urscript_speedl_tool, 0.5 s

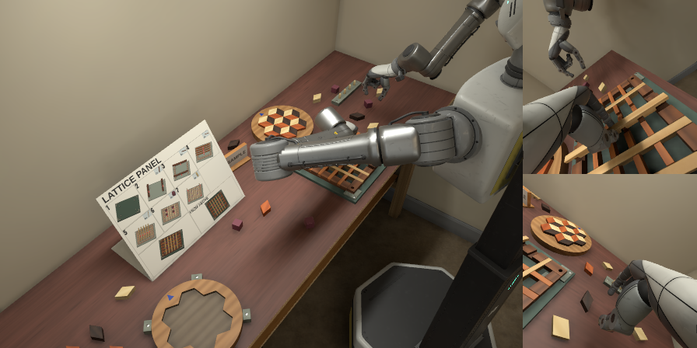R 410 1042 1440, -4 100 3, -79 -5 61, 25, tips 14 22 134, 17 79 135, 7 47 80, -11 43 71. L 283 1112 1207, 4 100 4, -61 6 -79, 0, tips 17 -39 133, 18 -60 135, 7 -48 68, -11 -47 60. Base. Camera 1966, -1 71 70, 100 2 0

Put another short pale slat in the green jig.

speedl(in_tool([0.001, 0.000, 0.000, 0.00, 0.00, 0.00]), a=5) # right
rq_move(194) # right
set_thumb([0.000, 0.000, 0.000]) # right
set_index([0.000, 0.000, 0.000]) # right
set_middle([0.000, 0.000, 0.000]) # right
set_ring([0.000, 0.000, 0.000]) # right
speedl(in_tool([0.001, 0.003, 0.002, 0.00, 0.00, 0.00]), a=5) # left
rq_move(255) # left
set_thumb([-0.002, 0.000, 0.000]) # left
set_index([0.000, 0.000, 0.000]) # left
set_middle([0.000, 0.000, 0.000]) # left
set_ring([0.000, 0.000, 0.000]) # left
set_base([0.000, 0.000, 0.000])
